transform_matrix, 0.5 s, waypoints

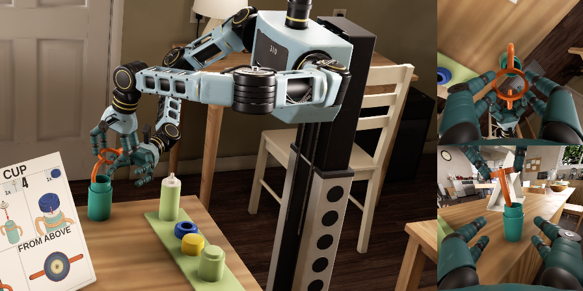R 506 18 94, 73 68 -10, 68 -73 0, 75, tips 19 -45 131, 19 46 131, -19 46 131, -19 -46 131. L 562 91 189, 14 -15 -98, 68 -70 21, 44, tips 19 30 130, 19 -30 131, -19 -31 131, -19 31 131. Base. Camera 948 1588 965, -37 -83 -43, -93 36 12
right matrix: 0.079 0.679 0.730 0.506 0.069 -0.734 0.676 0.018 0.995 -0.003 -0.105 0.094; gripper: 0.075; thumb: 0.019 -0.045 0.131; index: 0.019 0.046 0.131; middle: -0.019 0.046 0.131; ring: -0.019 -0.046 0.131
left matrix: 0.719 0.680 0.144 0.562 0.695 -0.704 -0.149 0.091 0.000 0.207 -0.978 0.189; gripper: 0.044; thumb: 0.019 0.030 0.130; index: 0.019 -0.030 0.131; middle: -0.019 -0.031 0.131; ring: -0.019 0.031 0.131
base: 0.000 0.000 0.000

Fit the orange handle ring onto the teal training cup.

right matrix: 0.078 0.679 0.729 0.506 0.070 -0.734 0.676 0.018 0.994 -0.002 -0.105 0.094; thumb: 0.019 -0.046 0.130
left matrix: 0.733 0.662 0.156 0.576 0.680 -0.716 -0.159 0.081 0.007 0.222 -0.975 0.155; gripper: 0.029; thumb: 0.019 0.021 0.128; index: 0.019 -0.016 0.127; middle: -0.019 -0.015 0.127; ring: -0.019 0.015 0.127
